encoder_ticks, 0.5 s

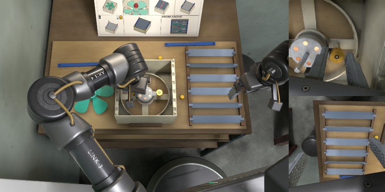R joints 151 16 -121 132 -43 37 -155, 355 -127 256, 0 0 -100, 0 100 0, 110. L joints 108 28 -114 109 -71 10 142, 502 210 73, 0 0 -100, 46 89 0, 31. Torso joints 725. Base. Camera 168 260 1045, 30 -9 -95, -25 -97 1
3763,2235,670,3550,1561,2463,283,110,3278,2370,755,3289,1240,2163,3662,31,725,0,0,2048

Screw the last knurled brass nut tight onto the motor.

3763,2235,670,3549,1561,2463,283,110,3273,2372,763,3286,1232,2161,3733,0,725,0,0,2048
